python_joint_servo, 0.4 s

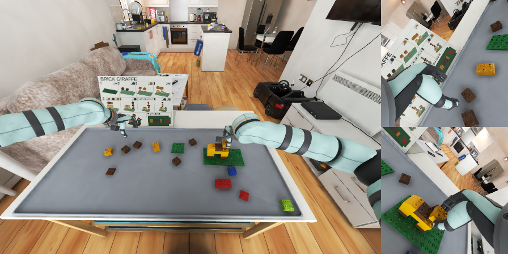R joints 73 58 -60 113 73 -96 104, 555 -158 121, 1 0 -100, 100 -6 1, 30, tips 13 17 105, 18 59 106, 4 60 106. L joints 86 74 -83 91 95 -45 32, 623 283 123, 0 0 -100, -93 37 0, 55, tips 12 -5 104, 18 -73 106, 3 -74 105. Torso joints 185. Base. Head 0 31. Camera 189 1 552, 73 0 -68, 0 -100 0
right.servo_j([1.267, 1.010, -1.052, 1.977, 1.276, -1.678, 1.817])
right.gripper.move(0.030)
right.move_thumb(0.013, 0.017, 0.105)
right.move_index(0.018, 0.059, 0.106)
right.move_middle(0.004, 0.060, 0.106)
left.servo_j([1.507, 1.293, -1.452, 1.584, 1.654, -0.789, 0.565])
left.gripper.move(0.055)
left.move_thumb(0.012, -0.005, 0.104)
left.move_index(0.018, -0.073, 0.106)
left.move_middle(0.003, -0.074, 0.105)
torso.move(0.185)
base.move(0.000, 0.000, 0.000)
head.move(-0.002, 0.549)

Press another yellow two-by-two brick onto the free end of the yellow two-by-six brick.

right.servo_j([1.265, 1.008, -1.053, 1.970, 1.280, -1.676, 1.811])
right.gripper.move(0.027)
right.move_thumb(0.013, 0.018, 0.105)
right.move_index(0.018, 0.059, 0.105)
right.move_middle(0.004, 0.058, 0.105)
left.move_thumb(0.012, -0.006, 0.104)
left.move_index(0.017, -0.073, 0.105)
